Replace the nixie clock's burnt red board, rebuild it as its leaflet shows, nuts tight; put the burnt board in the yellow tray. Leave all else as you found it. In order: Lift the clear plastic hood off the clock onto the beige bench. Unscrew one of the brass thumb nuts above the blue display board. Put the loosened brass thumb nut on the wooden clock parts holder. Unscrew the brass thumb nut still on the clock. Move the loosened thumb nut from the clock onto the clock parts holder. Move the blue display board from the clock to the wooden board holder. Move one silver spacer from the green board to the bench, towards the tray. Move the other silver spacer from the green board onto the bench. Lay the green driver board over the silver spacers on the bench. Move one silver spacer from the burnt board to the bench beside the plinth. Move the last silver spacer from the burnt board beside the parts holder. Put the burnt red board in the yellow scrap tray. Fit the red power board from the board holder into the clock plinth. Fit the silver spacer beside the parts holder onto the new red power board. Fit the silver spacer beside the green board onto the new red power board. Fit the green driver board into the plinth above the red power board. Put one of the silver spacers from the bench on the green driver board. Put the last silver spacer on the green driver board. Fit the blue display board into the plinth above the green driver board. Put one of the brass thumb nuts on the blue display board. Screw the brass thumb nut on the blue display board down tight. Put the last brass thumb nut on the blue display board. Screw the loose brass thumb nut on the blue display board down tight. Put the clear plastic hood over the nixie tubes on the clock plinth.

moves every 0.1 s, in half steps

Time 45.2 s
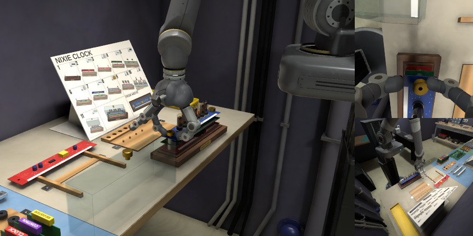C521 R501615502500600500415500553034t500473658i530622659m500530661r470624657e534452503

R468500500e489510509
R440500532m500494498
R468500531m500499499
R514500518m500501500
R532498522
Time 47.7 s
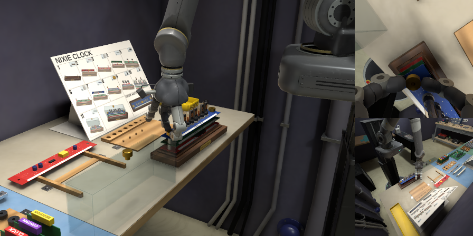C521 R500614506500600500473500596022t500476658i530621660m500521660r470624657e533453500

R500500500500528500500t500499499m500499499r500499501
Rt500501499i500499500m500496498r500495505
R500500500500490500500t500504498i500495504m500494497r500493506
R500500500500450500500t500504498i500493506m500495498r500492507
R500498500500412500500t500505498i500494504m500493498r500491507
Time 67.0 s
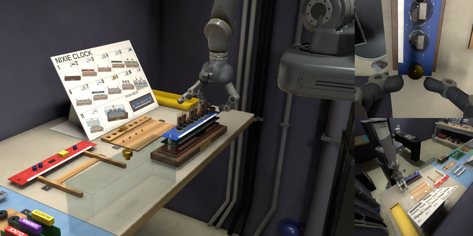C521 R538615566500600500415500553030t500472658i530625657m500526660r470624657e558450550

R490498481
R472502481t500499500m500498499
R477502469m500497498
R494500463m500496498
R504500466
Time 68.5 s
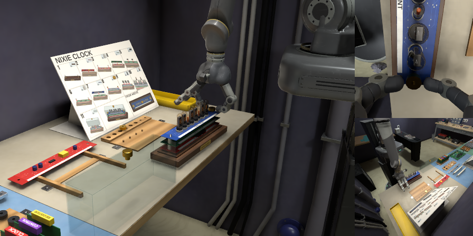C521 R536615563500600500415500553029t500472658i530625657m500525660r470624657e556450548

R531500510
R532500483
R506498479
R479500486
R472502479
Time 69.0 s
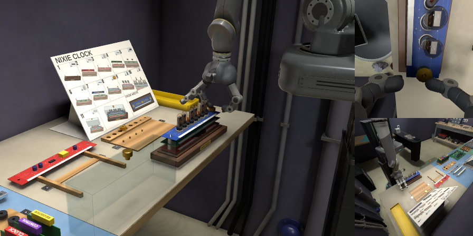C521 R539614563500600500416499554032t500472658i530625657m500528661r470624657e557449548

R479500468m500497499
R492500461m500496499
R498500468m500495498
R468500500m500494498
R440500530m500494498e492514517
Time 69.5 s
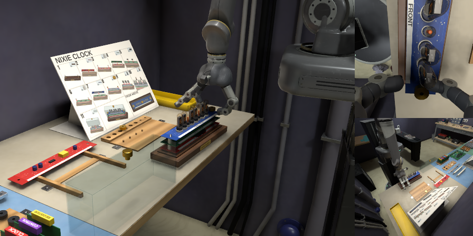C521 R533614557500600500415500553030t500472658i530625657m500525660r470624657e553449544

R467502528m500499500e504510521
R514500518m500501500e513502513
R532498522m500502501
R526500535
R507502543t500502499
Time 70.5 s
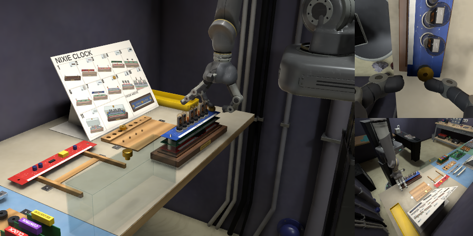C521 R541614563499600501416499554031t500473658i530625657m500527661r470625657e558449549

R472500479t500499500m500498499
R477502469
R494500463m500496498
R502500468
R470500499
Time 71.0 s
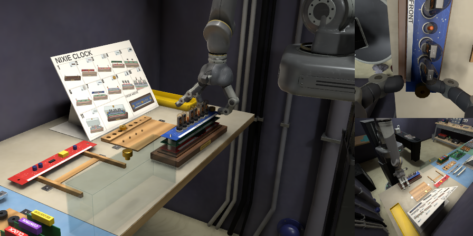C521 R536615556500600500415500553033t500472658i530625657m500528661r470625657e554449544

R438500529m500495498
R466500530m500498499
R514500518m500501500
R532498522m500501501
R526500535t500501500
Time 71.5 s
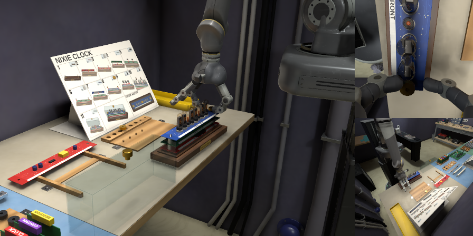C521 R532614562500600500416500554031t500471658i530625657m500525659r470625657e554450547

R507500543
R498500536t500503499
R526500499t500505499
R556500464t500505498
R532498465t500502499
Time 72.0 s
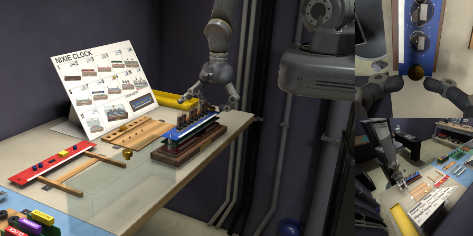C521 R540615564500600500415500553029t500473658i530625657m500525660r470625657e558449550

R488498481t500499500
R472502479
R477502467
R494500461m500497498
R502500468m500496498
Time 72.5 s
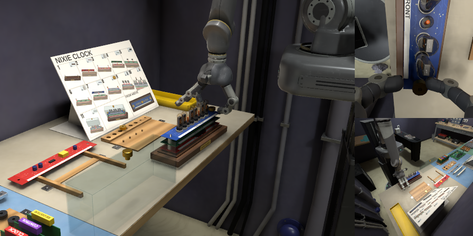C521 R536615558500600500415500553033t500472658i530625657m500529661r470625657e554449545

R470500501m500495498
R438500531m500495498
R466500530m500499500
R514500518m500501501
R532498522t500501500
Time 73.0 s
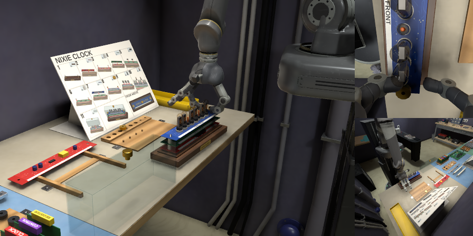C521 R530615561501600500415500553030t500471658i530625657m500525660r470625657e553450546

R526500535
R507500543
R498500536t500503499
R526500499t500505499
R554500464t500505498
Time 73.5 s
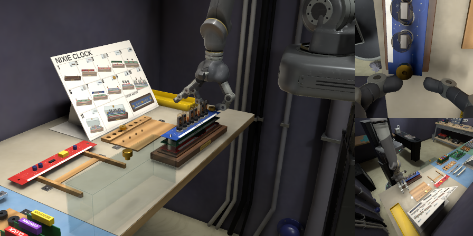C521 R536615567500600500415500553030t500471658i530625657m500525660r470625657e558450551

R532498465t500502499
R490498481t500499500
R474502479
R477502467m500497498
R494500461m500496498
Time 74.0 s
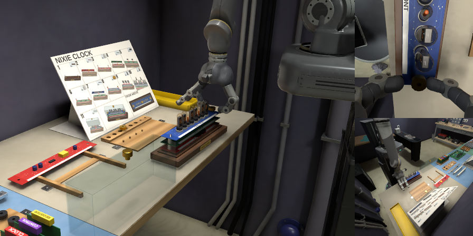C521 R536615560500600500415500553033t500472658i530625657m500529661r470625657e555449546

R500500468
R468500500m500494498
R440500532m500495498
R466500530m500499500
R514500518m500501501
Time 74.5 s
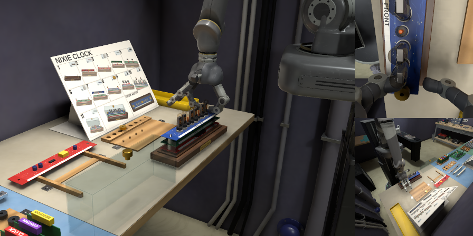C521 R529615560501600500415501553029t500471658i530625657m500524659r470625657e552451545

R532498522t500501500m500502501
R526500535
R507500543t500502499
R496500540t500503499
R508500515
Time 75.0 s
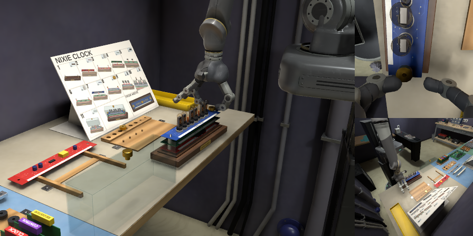C521 R534615568500600500415500553033t500469659i530625657m500525660r470625657e557451551

R526500487t500505498
R516498468t500503499
R492498463t500501500
R485500476t500499500
hold
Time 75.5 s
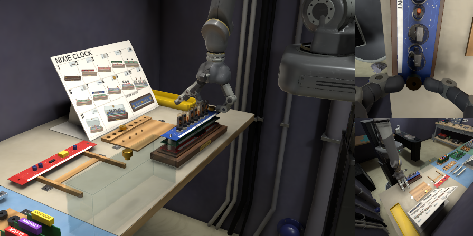C521 R535614562500600500415500553029t500473658i530625657m500526660r470625657e555450547

R502500500t500499500
hold
R500500500500502500500
R500500500500514500500
R500500500500528500500
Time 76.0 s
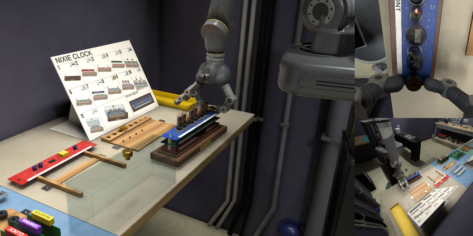C521 R535615562500600500418500557030t500473658i530625657m500526660r470625657e555450547

R500498502500534500500
R500498502500534500500
R500500500500532500500
R500500500500538500500t500504500m500496500
R502500500500566500500t500505500m500495500
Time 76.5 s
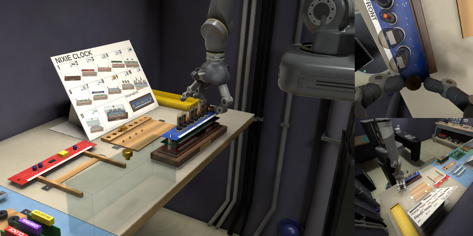C521 R535614562500600500439500579029t500473658i530625657m500525660r470625657e554450545

R502500500500586500500m500495500
R502500500500562500500t500503500m500495500
R498500500500528500500t500499500m500499499r500499501
Rt500500499i500497502m500497498r500496504
R500500500500490500500t500503498i500493506m500494497r500493506
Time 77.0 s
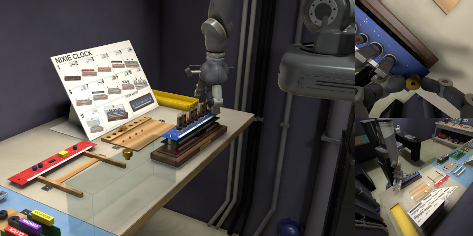C521 R535614562500600500486500599021t500476658i530625657m500520660r470624657e552450543

R500500500500450500500i500490508r500493506
R500498500500410500500t500505498i500492506m500493497r500492506
R500498500500394500500i500495504r500492506
R500498498500394500500i500498501r500492506
R498498498500394500500r500492505
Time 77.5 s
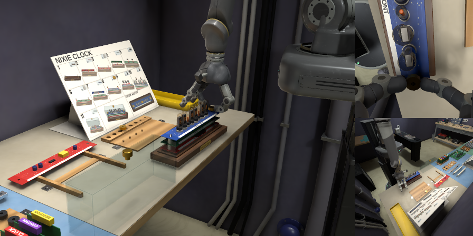C521 R535614562500600500419500559019t500477657i530609670m500519659r470612667e555450547

R498498498500394500500i500499500r500492505
R500500498500394500500t500505498i500495503m500493497
R500500498500402500500t500504499i500496503m500495498r500496502
R500498498500438500500t500501500i500500501m500498500r500501499
R500498498500482500500t500499500i500503498m500501500r500503498
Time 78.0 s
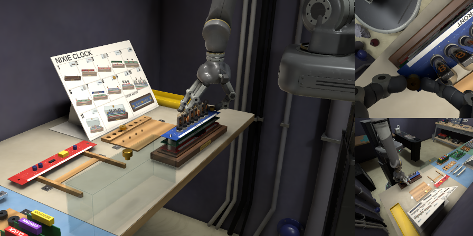C521 R535614562500600500404500474019t500477658i530606671m500519660r470603672e559450551

R500500498500540500500t500497500m500502500r500504498
R500500500500588500500t500496499i500505496m500503499
R500500502500606500500t500496500i500505497m500503500
R500500502500608500500t500497500i500507495m500503500
R502500502500606500500t500499500i500508494r500506496
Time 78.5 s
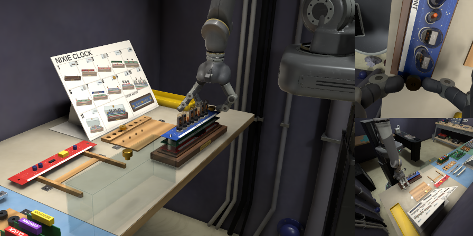C521 R535614562500600500407500537027t500473657i530606672m500523660r470608670e556450548

R502500502500606500500t500506500i500518486m500496500r500517487
R500500500500606500500
R500500500500598500500m500495500
R500500500500564500500t500499500m500500499
R500500500500528500500t500501499i500499500m500498498r500499501
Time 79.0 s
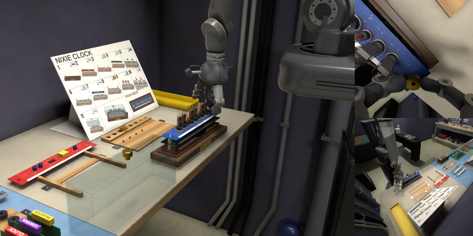C521 R535614562500600500482500598021t500476658i530624658m500520660r470624658e552450543

Rt500503498i500494505m500495497r500494505
R500500500500490500500i500493506m500494498r500491508
R500498500500450500500t500505498i500492506m500494498r500492507
R500498500500410500500i500492506m500494498r500492506
R500500500500394500500i500492506r500493505
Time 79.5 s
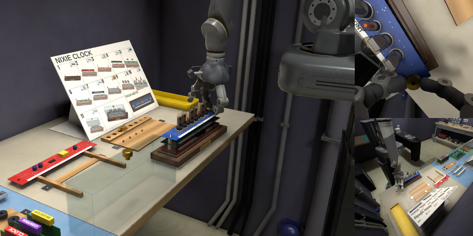C521 R535614562500600500460500592019t500477657i530615665m500519659r470616665e553450545

R498500498500392500500t500505498i500492505r500495503
R498498498500394500500i500492505m500493498
R500498498500394500500i500494504
R500500498500394500500i500493504r500504498e523502525
R500500498500402498500t500503499i500496502m500495498r500504497
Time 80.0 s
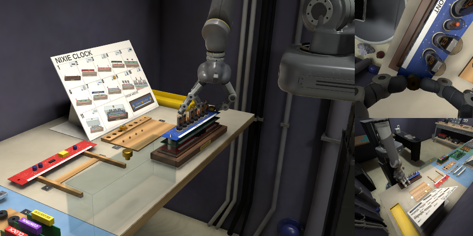C521 R535614562500600500400500500018t500477657i530603673m500519660r470604673e558450550

R500500498500438500500t500501499i500501499m500498499r500501499
R500500498500484500500t500499500i500505497m500501500r500497502
R500500500500540500500t500498500m500502500r500496503
R500500500500588500500t500497500i500502499m500503500r500496503
R500500500500606500500t500496500m500504500r500499500
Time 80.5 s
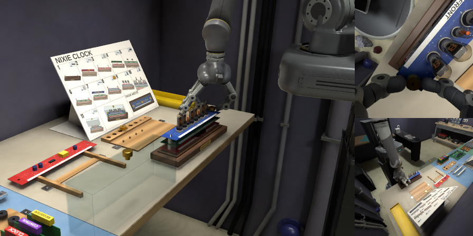C521 R535614562500600500400500506023t500475658i530605671m500522660r470603674e558450550

R500500502500602500500i500502498r500504498
R500500502500576500500i500510493r500513492
R502500502500548500500i500514490m500501500r500520486
R500500500500536500500i500513490m500501500r500514490
R500500500500534500500i500509493
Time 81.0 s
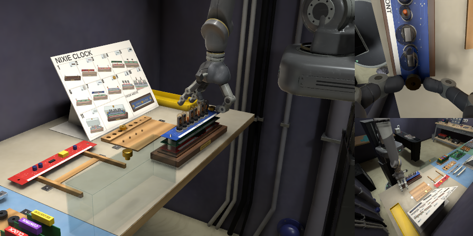C521 R535614562500600500426500567029t500472657i530618662m500525660r470614666e555450547

R500502500500534500500i500506495r500505496
R502502500500540500500t500505500i500504497m500496500r500510491
R502500500500566500500i500502498m500495500
R502498500500586500500m500495500
R500498500500562500500t500503500m500496500
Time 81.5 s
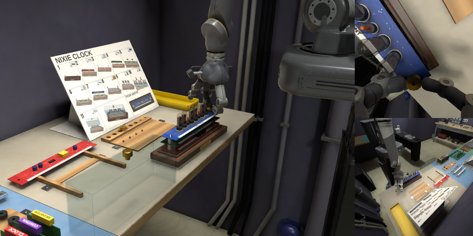C521 R535614562500600500473500596022t500476658i530624657m500521660r470619662e553450544

R500500500500528500500t500499500m500498499r500505495
Rt500501499i500496504m500496498r500503498
R500498500500490500500t500503498i500493506m500493496r500498501
R500498500500450500500i500493506r500494505
R500498500500410500500t500505498i500492506m500493497r500492506
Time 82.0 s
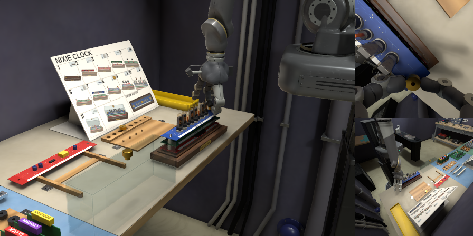C521 R535614562500600500477500597020t500476657i530620661m500519659r470618662e553450545

R498498500500394500500i500492506r500492506
R498498498500394500500i500492506r500493505
R500498498500394500500i500492505
R500500498500394500500i500492505
R500500500500394500500i500492505r500501499
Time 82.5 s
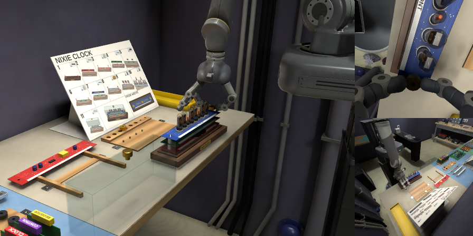C521 R535614562500600500402500521019t500477657i530607670m500519659r470607671e557449549

R500498500500402500500i500492505
R500496500500440500500
R500494500
R498490500
R500490500
